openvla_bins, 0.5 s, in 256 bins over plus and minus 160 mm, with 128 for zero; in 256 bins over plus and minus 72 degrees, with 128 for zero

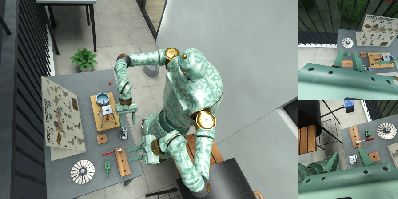R -121 135 985, 3 93 37, -93 16 -32, 59. L -77 241 759, -83 37 41, -12 -85 51, 27. Base. Camera 1144, 20 -52 -83

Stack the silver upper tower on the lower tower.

112 121 173 137 126 132 138 128 128 128 128 128 128 62 128 128 128
